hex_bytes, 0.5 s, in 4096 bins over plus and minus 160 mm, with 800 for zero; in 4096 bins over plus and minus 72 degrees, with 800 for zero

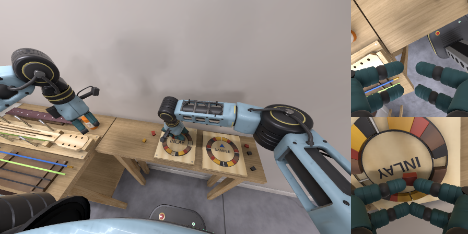R 4 502 327, 11 98 17, -86 2 50, 8, tips 19 -12 109, 19 13 109, -19 6 107, -19 -6 107. L -313 344 257, -1 100 0, 78 0 -63, 13, tips 19 15 109, 19 -15 109, -19 -15 109, -19 15 109. Base. Camera 545, 0 75 66, 100 0 0

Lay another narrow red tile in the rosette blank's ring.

85096B8657E27F674DFFF8008008008008008008008008008008008008018047FE800800800E1E800800800800800800800800800800800800800800800
